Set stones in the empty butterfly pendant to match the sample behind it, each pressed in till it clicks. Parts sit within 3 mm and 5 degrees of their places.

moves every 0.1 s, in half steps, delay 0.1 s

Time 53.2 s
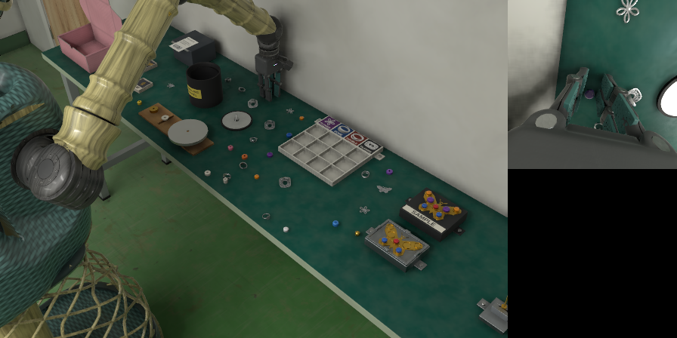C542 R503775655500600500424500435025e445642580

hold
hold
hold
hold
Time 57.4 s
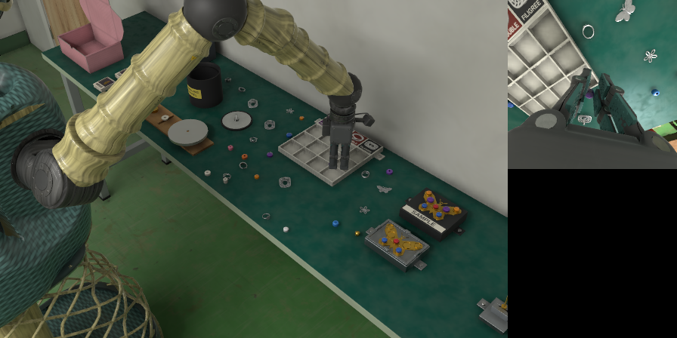C542 R549760542499600500489500401016e478620491

R551496417499482498500
R550496416500484500500
R550498416499484498500
R550498418499484498500e514524435
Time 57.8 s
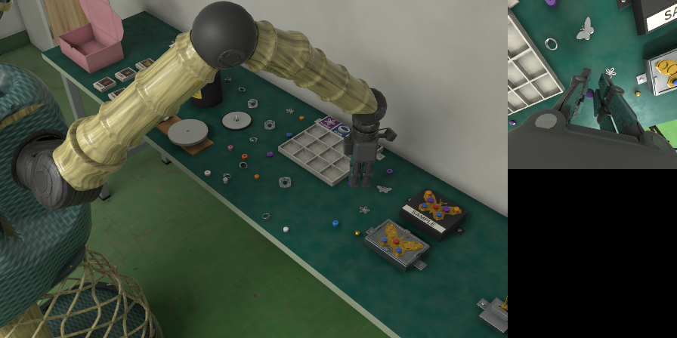C542 R562760521500600500504500400016e482625475

R551496417499482498500
R552496414500482500500
R548498417500484500500
R548498420499484498500e510532443
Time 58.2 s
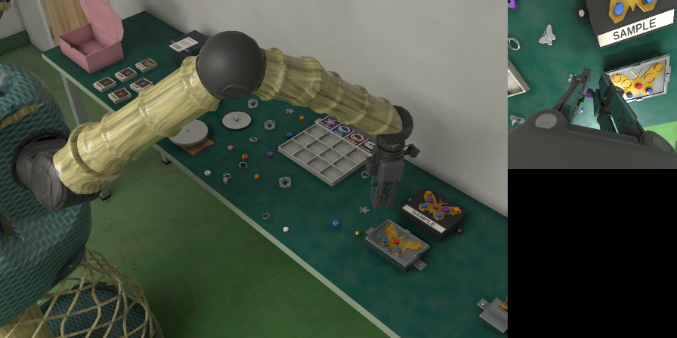C542 R572760504499600500516500401016e485631460

R548498417499484498500
R545500425499486498500
R540504434499488498500
R529508450499492498500
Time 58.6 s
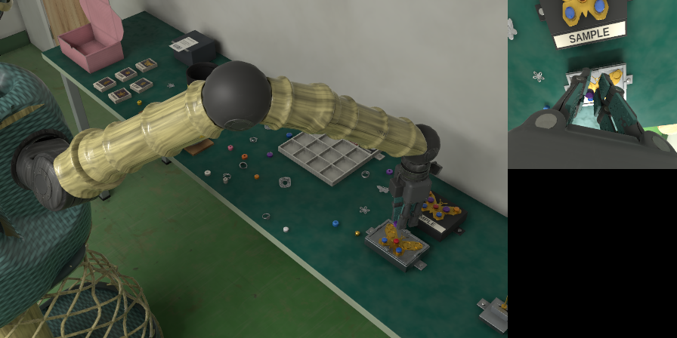C542 R583761486500600500527500404016e487638449

R519510466499496498500
R507512484e510520487
R500510497e509518492
hold
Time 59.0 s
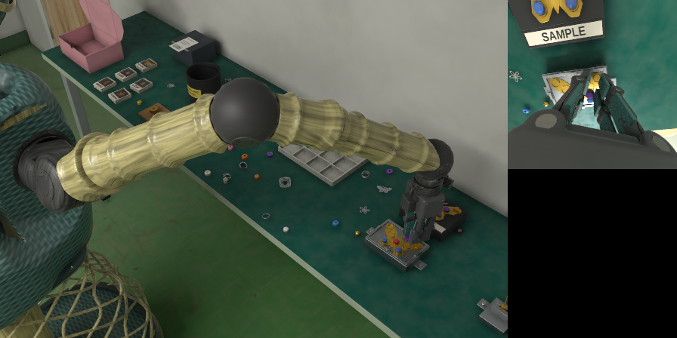C542 R586764482500600500529500404016e488641447

R494496505
hold
hold
hold
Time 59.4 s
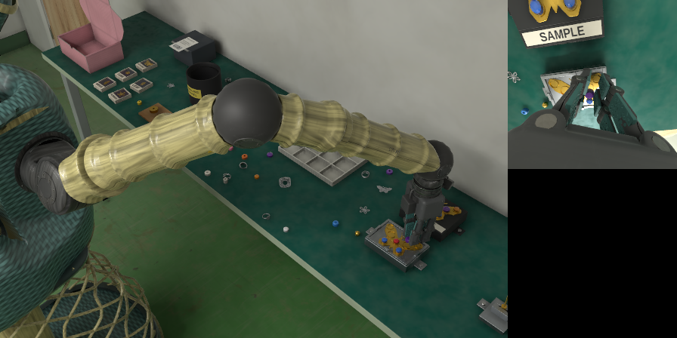C542 R585763482500600500528500404016e487639448

hold
hold
hold
hold
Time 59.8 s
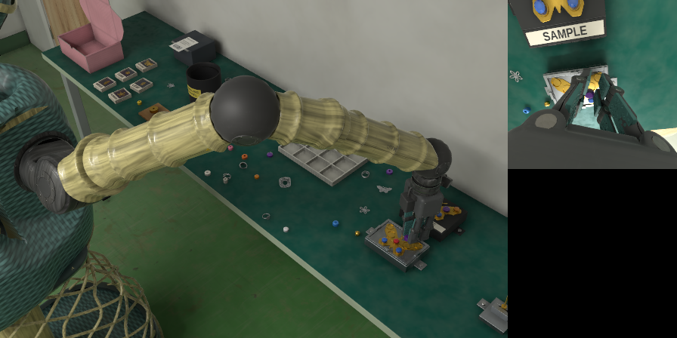C542 R585763483500600499528499404016e487640448

hold
R500506497
R502508496
hold
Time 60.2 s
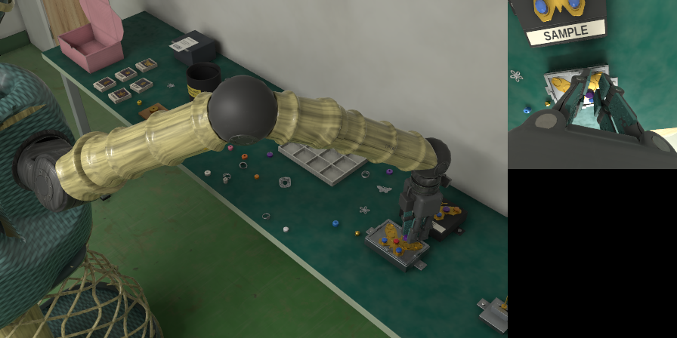C542 R585763483500600499528499404016e488641447

hold
hold
hold
hold
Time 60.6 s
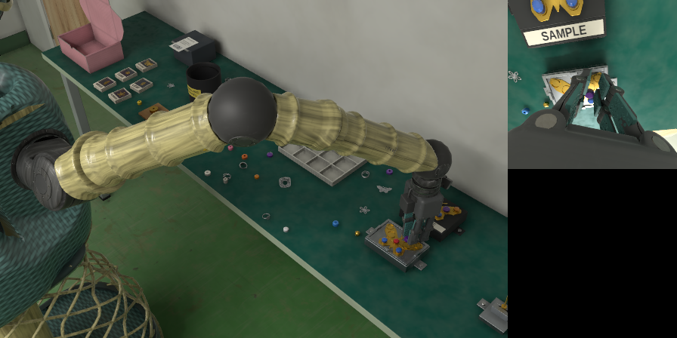C542 R585764482500600500528499404016e488643447

hold
hold
hold
hold
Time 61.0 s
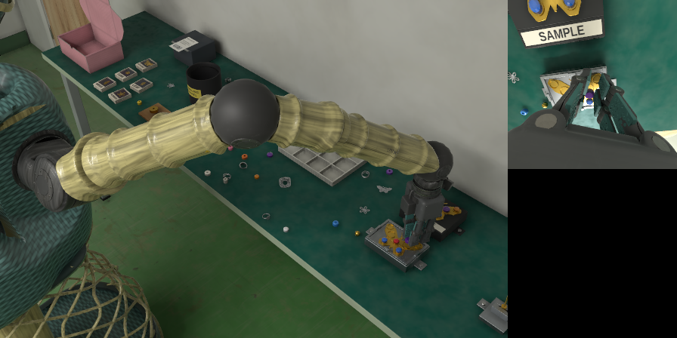C542 R585764482500600500528500404016e488642447

hold
hold
R494492505
R492490506
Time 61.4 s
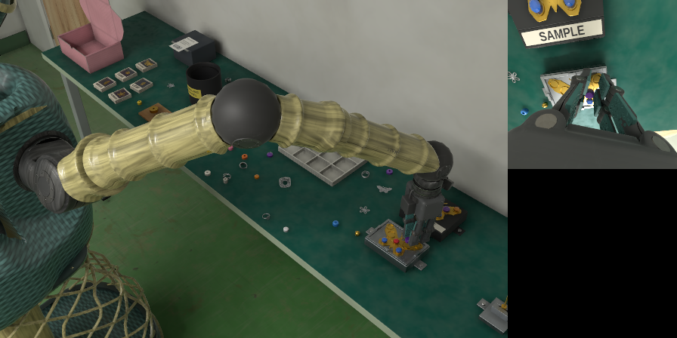C542 R585764482500600500528500404016e487641447

R492492506
R494496505
hold
hold
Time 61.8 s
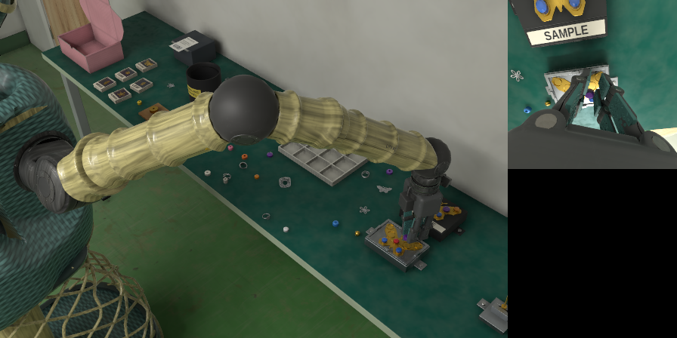C542 R584763483500600499528499404016e487639448

hold
R502514499
R503526495
R503526495
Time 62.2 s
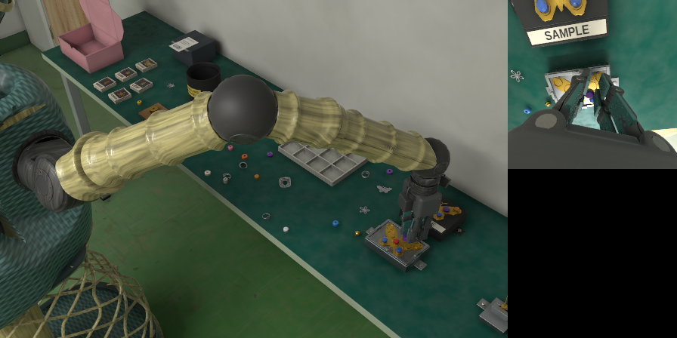C542 R584766483500600499528499404016e488642448

R503518497
R503514497
R502512499
R500514500
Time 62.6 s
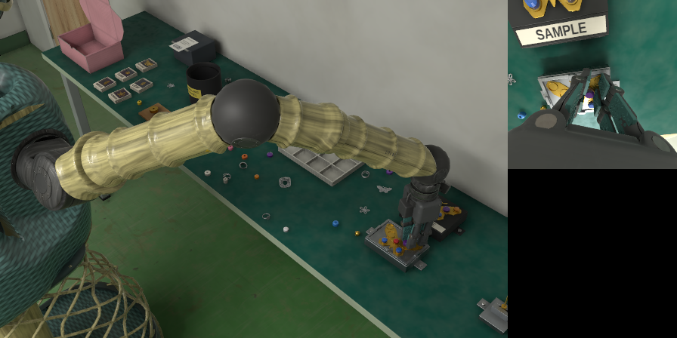C542 R585768482500600500528500404016e490644447

R498516501
R498524501
R500530500
R499530498
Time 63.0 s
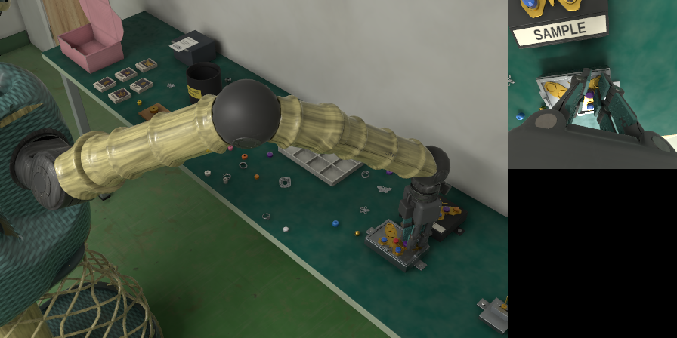C542 R585769482500600499529499404016e491645448

R499530498502500499500
hold
hold
R499516498502500499510
R499504498502500499505
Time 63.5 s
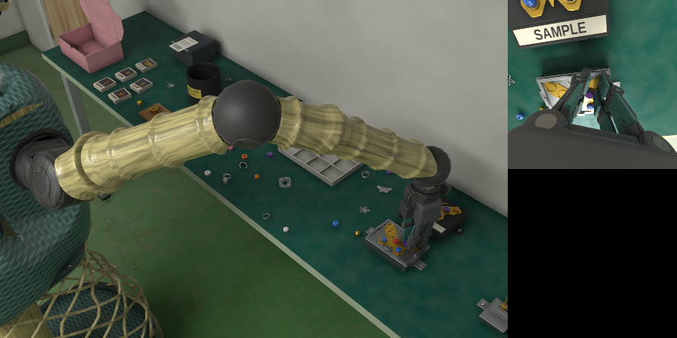C542 R585769482499600500529500404022e491645448

R497500500e497498493
Re501500494
hold
hold
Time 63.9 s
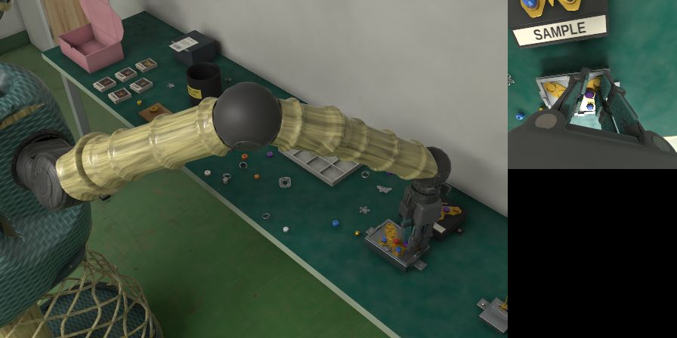C542 R585769482500600500529500404021e490645447

R498500501
hold
hold
hold
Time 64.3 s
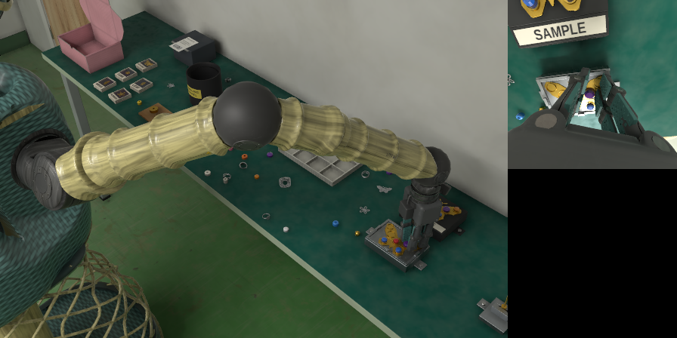C542 R585769482500600500529500404021e490645447

R495490504
R489478509
R473472530500492500500
R453474551500480500505e484472505
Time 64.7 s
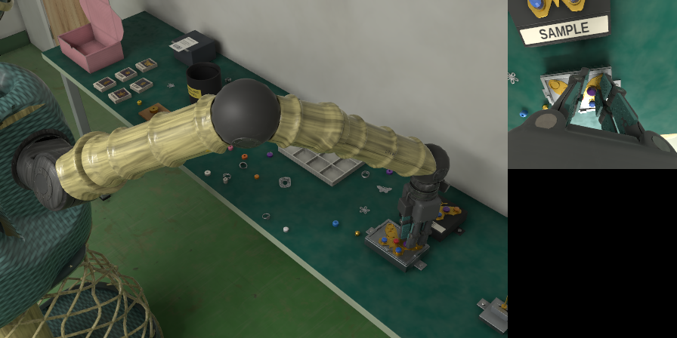C542 R583766485500600500531500405021e488641448

R440478566497472500500e484474505
R434482571497466500500
R431488574500464500500
R431492574500464500500
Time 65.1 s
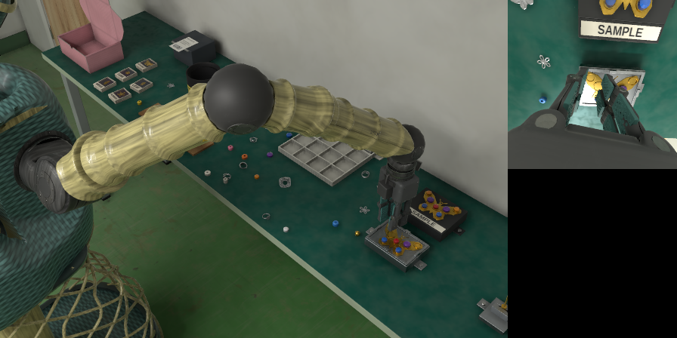C542 R570763499500600499553499415026e483633451

R432492575500464500500e500500500
R436494573501464502500
R439498568501464502500
R442500565501464502500
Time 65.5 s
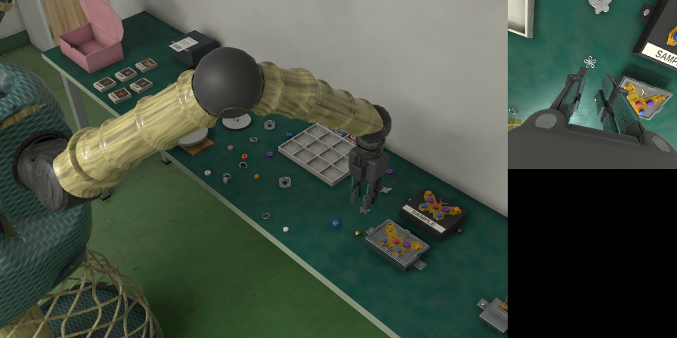C542 R553760518501600499577498436026e482630454

R444502564501464502500e503502507
R444504564503464503500
R439498568501466502500
R434492571500466500500e499492524
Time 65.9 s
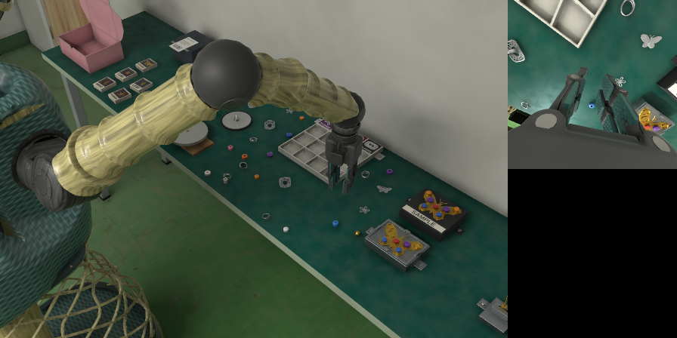C542 R541761533500600499591500459026e481628458

R433490573500464500500e502496522
R436492570501464502500e505498525
R437494569501464502500e505498529
R440500566501464502500e507498531
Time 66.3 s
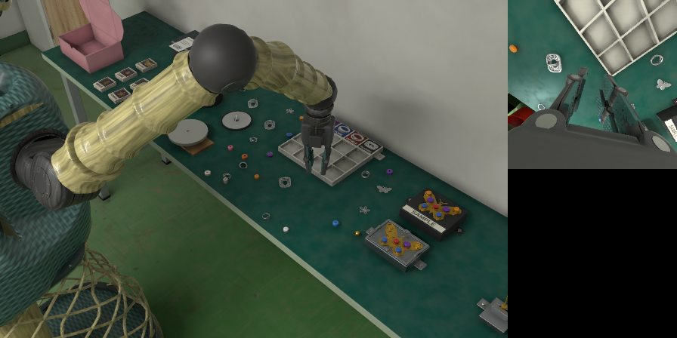C542 R528759547500600499599500483026e482627465

R437496569501464502500e505498535
R436494570500464500500e505498537
R436494570500464500500e504500540
R439496570501464502500e505500545
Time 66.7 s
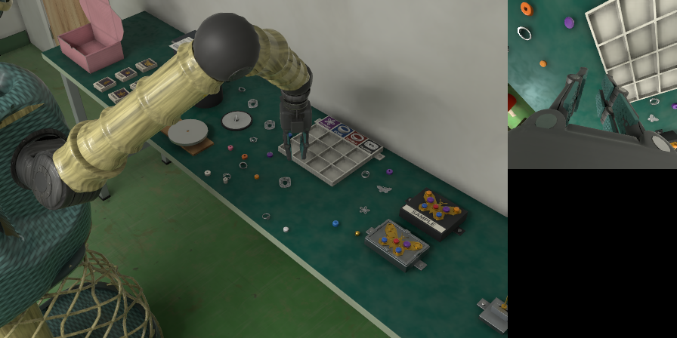C542 R513758564501600499599500514026e483626474

R439500570501466502500e505500547
R439508568501466502500e508504551
R447524558501468502500e513512554
R461538544501472502500e518518550
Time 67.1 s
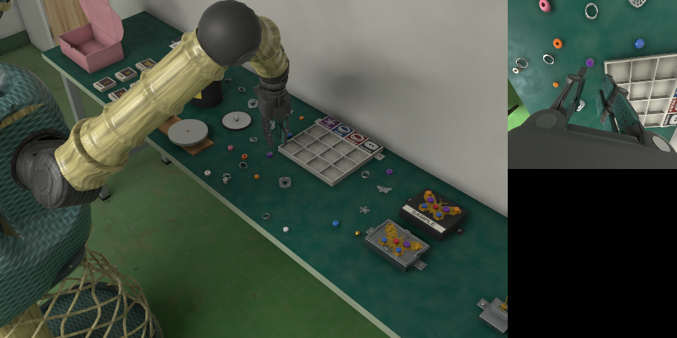C542 R501760577500600499593500536026e484626486

R477546526501480502500e517522540
R490544510e514520527
R496532501500498500500e511516514
R500518500e506508508
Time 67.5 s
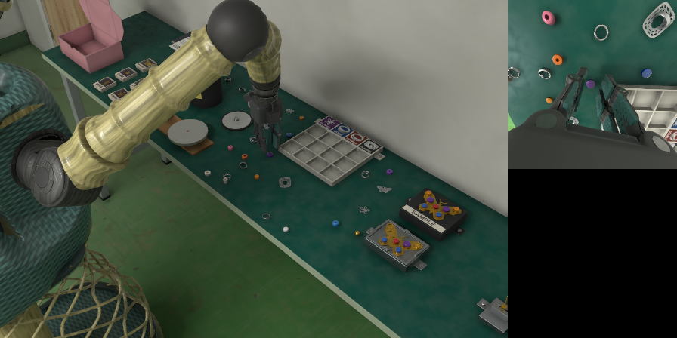C542 R498770580500600499589501545026e487630493

R500510500
hold
hold
hold
hold
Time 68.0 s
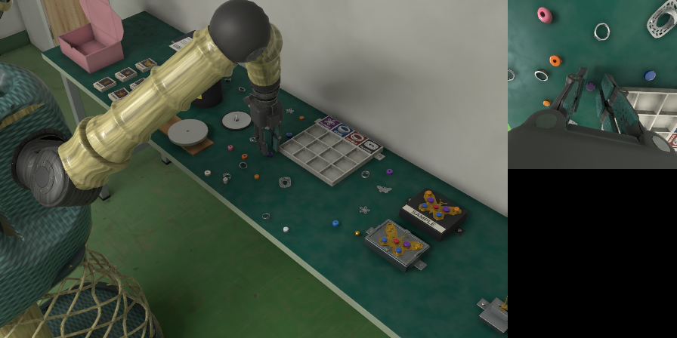C542 R498771581500600499589501545026e487631494

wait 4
R502502499
R503502497
hold
hold
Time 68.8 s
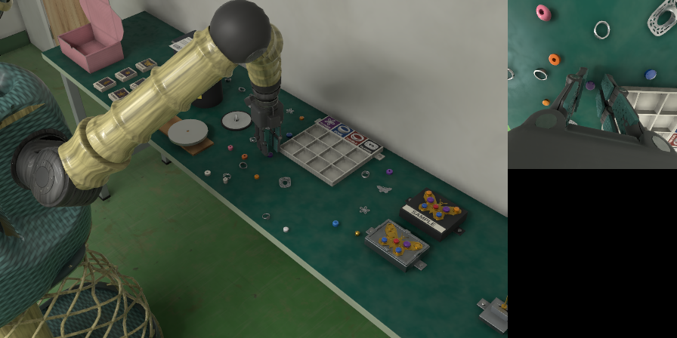C542 R499771580500600499589501545026e488631494

hold
R497504503
R497510505
hold
R500502503
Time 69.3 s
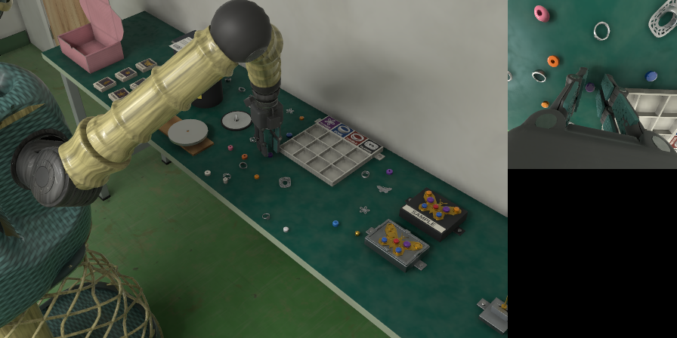C542 R499773581500600499589501545026e488631495

hold
hold
R497500503502500499500
R494500505503500500500
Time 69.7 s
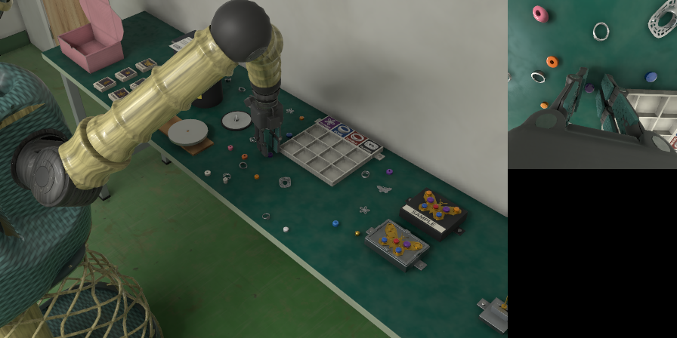C542 R498773581500600499589500545026e488631496

R492500506
R497504505
R500510503
R500512500
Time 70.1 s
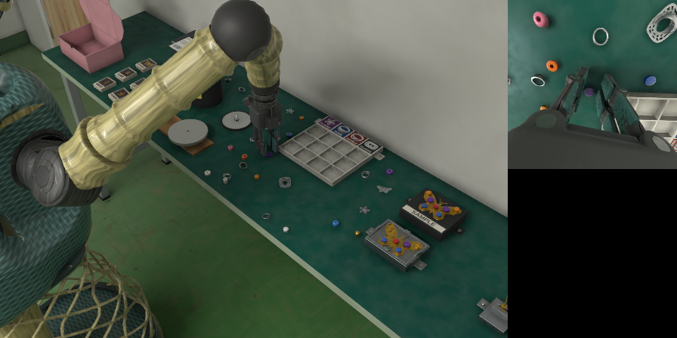C542 R498774582500600500589500545026e488632497

R499510498
R498510501
R498510501
R500500500
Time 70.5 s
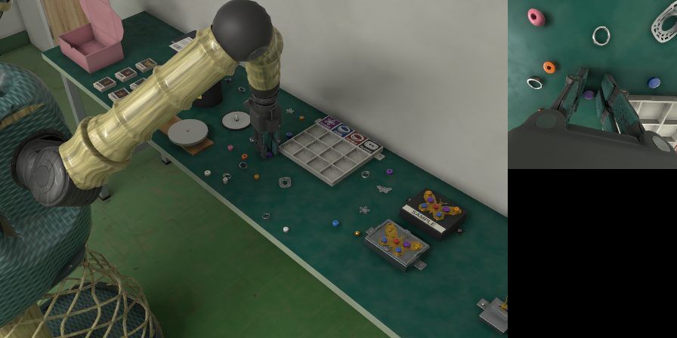C542 R498775582500600500589500545026e488632498

hold
hold
hold
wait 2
R498496501
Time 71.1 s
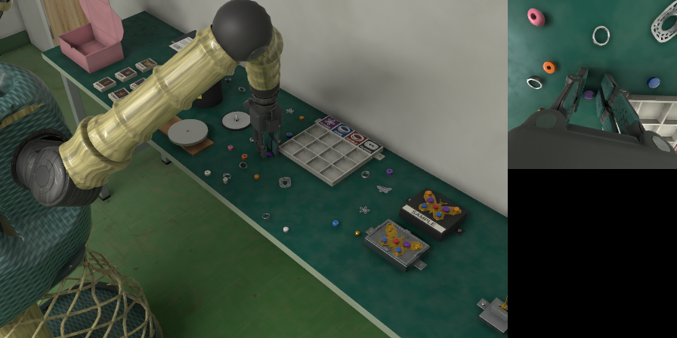C542 R498775582500600500589500545026e488632498

hold
R500496500
R500498500500500500482
hold
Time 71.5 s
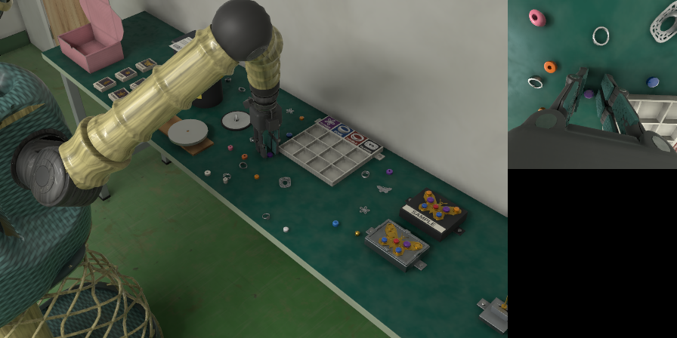C542 R498775582500600500589500545018e488632497

hold
hold
hold
hold
R498486501
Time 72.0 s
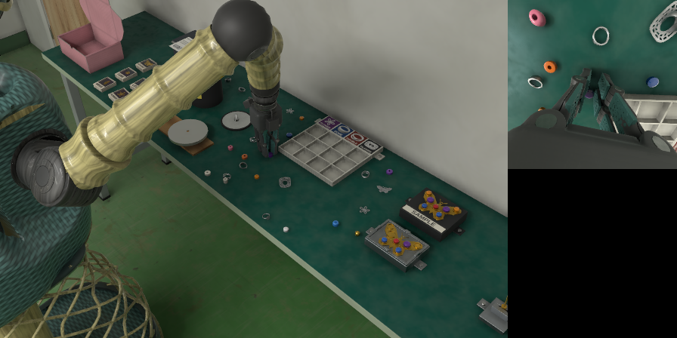C542 R498775582500600500589500545016e488632497

R499472498
R502450493500504500500
R510436487500510500500
R526438471500514500500e486480442
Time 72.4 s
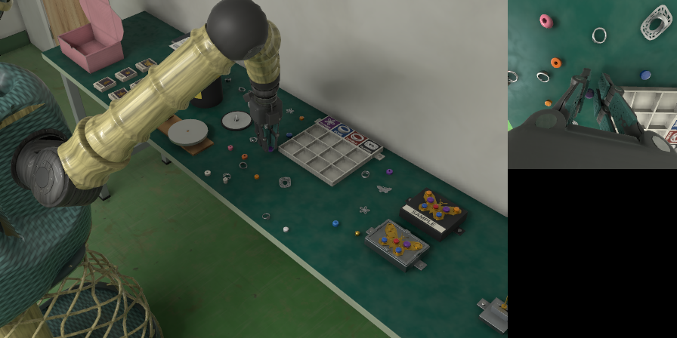C542 R499763580500600501592500540016e485627491

R540452454500518500500e491490432
R553472442500520500500e494498433
R561486432499520498500e498504434
R563494428499520498500
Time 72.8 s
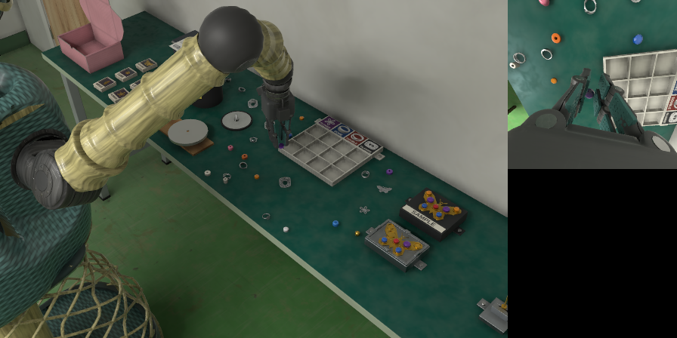C542 R511758566500600501596500526016e484627475

R563500428497520500500
R563502428497520500500
R563500431499520498500e498512447
R563500428499520498500e500516446
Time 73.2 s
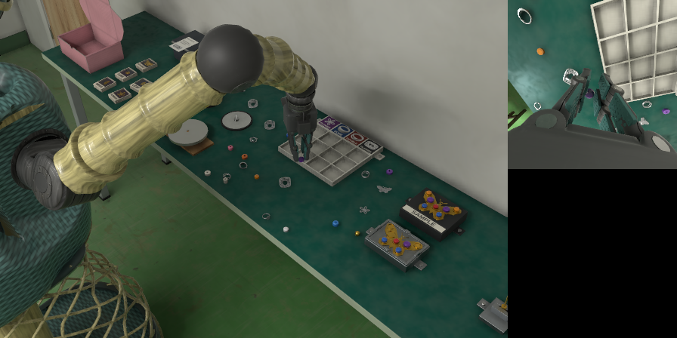C542 R524758552500600501599500513016e484629463

R563500428499520498500e498514453
R564500430499520498500e497512458
R561502430499520498500e497512461
R561500430499520498500e497512464
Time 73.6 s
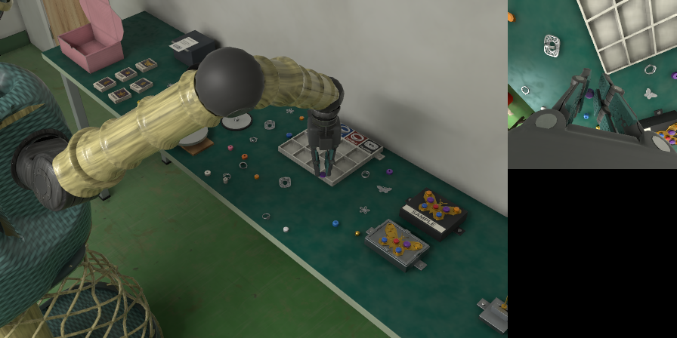C542 R538758536500600501600500497016e483633452

R563500428499520498500e499514467
R564500430499520498500e499514470
R561500430497520500500e500516474
R563500428497520500500e500516474
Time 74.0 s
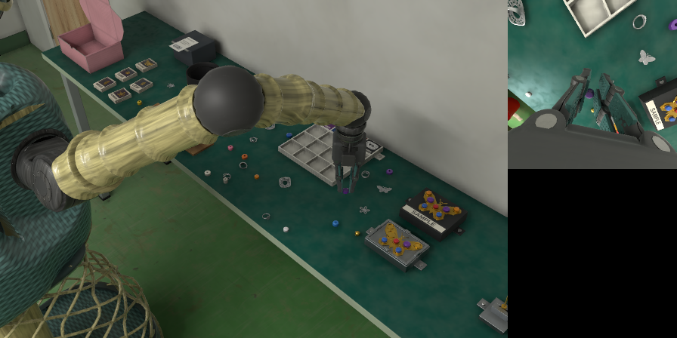C542 R553759518500600500598500480016e483637444

R563500431499520498500e502516477
R561500432500520500500e500500497
R558502432500520500500e497478531
R553502442499518498500e499478537
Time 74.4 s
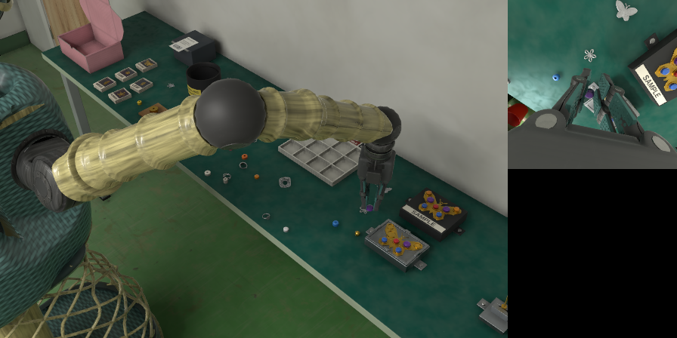C542 R566759504499600501594501467016e483637443

R543504452497514497500e505498516
R534508459499508498500e510512500
R524514470e512520493
R515516483e509516495
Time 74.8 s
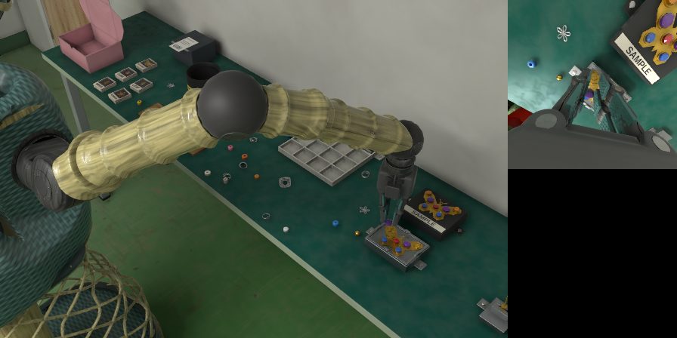C542 R574762494500600500592500460016e485639445

R506516495e507510499
R500508500e503504500
hold
hold
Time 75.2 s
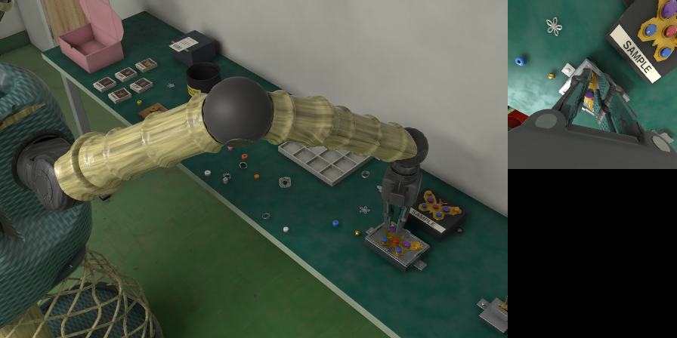C542 R575764494500600500592500461016e486640445

hold
hold
hold
R497498503
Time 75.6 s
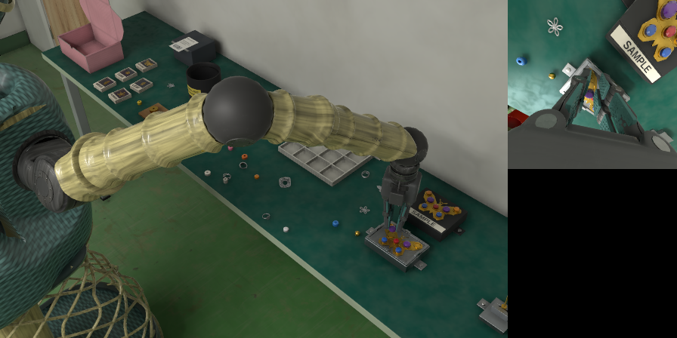C542 R575763494500600500592500461016e485639445

hold
hold
hold
R502502499500502500500
